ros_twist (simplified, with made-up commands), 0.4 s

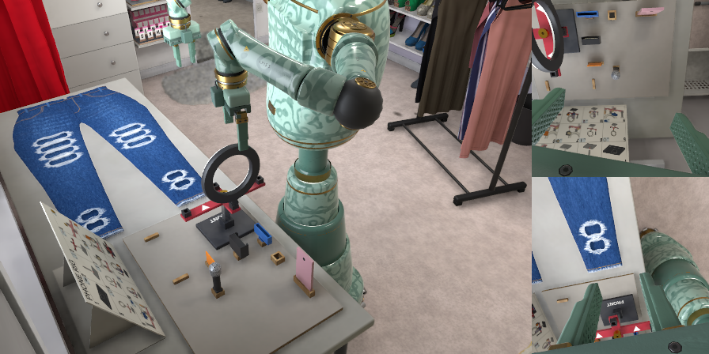R 340 -310 460, 0 0 -100, -96 -29 0, 41. L 334 308 550, 0 0 -100, 0 100 0, 110. Base. Camera 552 1224 1144, -24 -75 -61, -95 32 -2

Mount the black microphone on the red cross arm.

right_twist: {linear: {x: 0.000, y: -0.002, z: -0.001}, angular: {x: 0.00, y: 0.00, z: 0.00}}
right_gripper: {position: 0.041}
left_twist: {linear: {x: 0.000, y: -0.001, z: 0.000}, angular: {x: 0.00, y: 0.00, z: 0.00}}
left_gripper: {position: 0.110}
cmd_vel: {linear: {x: -0.008, y: 0.019}, angular: {z: 0.009}}
